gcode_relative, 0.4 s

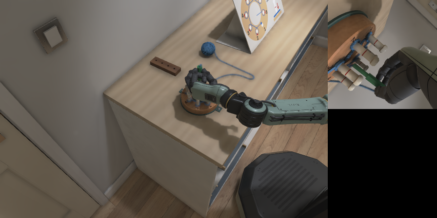R 508 276 928, 85 -52 0, 52 85 -9, 12, tips 20 40 148, 31 72 149, 8 70 149, -13 51 68. Base. Camera 34 712 1539, 54 -30 -79, -58 -81 -9

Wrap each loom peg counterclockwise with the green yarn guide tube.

G91 G1 X-16.9 Y-3.8 Z-2.5 A0.0 B0.0 C0.0 S0.0
